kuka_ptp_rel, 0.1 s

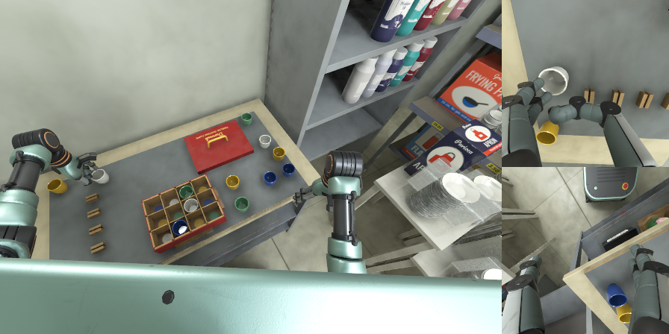R joints -1 -5 112 -6 -111 -92, 401 -215 972, 0 0 -100, 0 100 0, 126, tips 0 -75 146, 12 74 147, -12 74 147. L joints 17 47 60 44 -85 9, 449 605 956, 0 0 -100, -86 -50 0, 21, tips 0 -26 99, 12 -68 146, -12 -59 147. Torso joints 892. Base. Camera 121 5 1639, 52 2 -85, 4 -100 0

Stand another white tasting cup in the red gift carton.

L: PTP_REL {A1 0.02, A2 -0.41, A3 -0.84, A4 -0.32, A5 0.73, A6 -0.44}
L: GRIP(20.9)
